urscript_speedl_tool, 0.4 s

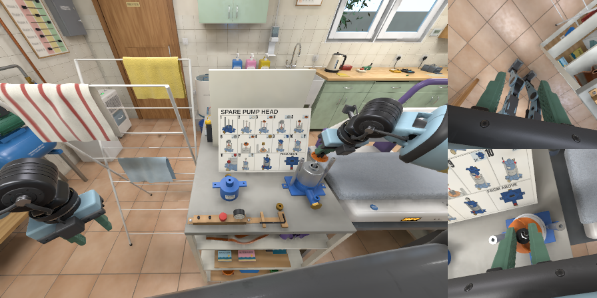R 352 357 414, -1 88 47, 100 1 1, 19. L -338 425 166, 1 100 1, 80 -1 60, 48. Base. Head -8 40. Camera 566, 0 64 77, 100 0 0

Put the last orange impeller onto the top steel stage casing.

speedl(in_tool([-0.015, 0.003, 0.037, 0.02, 0.00, -0.03]), a=5) # right
rq_move(254) # right
speedl(in_tool([0.000, 0.000, 0.000, 0.00, 0.00, 0.00]), a=5) # left
rq_move(143) # left
set_base([0.000, 0.000, 0.000])
set_head([0.00, 0.00])
